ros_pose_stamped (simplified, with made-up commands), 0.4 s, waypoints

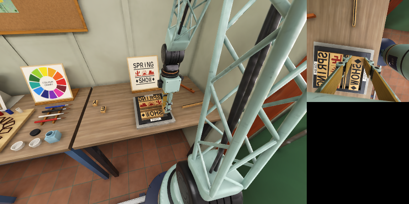R 434 -143 89, 0 0 -100, -96 29 0, 49. Base. Head -29 43. Camera 52 169 584, 64 -36 -68, -49 -87 0
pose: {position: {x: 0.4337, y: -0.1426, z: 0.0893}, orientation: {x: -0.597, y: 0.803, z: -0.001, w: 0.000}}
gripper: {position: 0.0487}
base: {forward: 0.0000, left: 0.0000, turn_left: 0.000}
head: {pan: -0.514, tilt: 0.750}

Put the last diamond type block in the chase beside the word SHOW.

pose: {position: {x: 0.4340, y: -0.1413, z: 0.0795}, orientation: {x: -0.596, y: 0.803, z: -0.001, w: 0.000}}
gripper: {position: 0.0409}
base: {forward: 0.0000, left: 0.0001, turn_left: 0.000}
head: {pan: -0.512, tilt: 0.751}
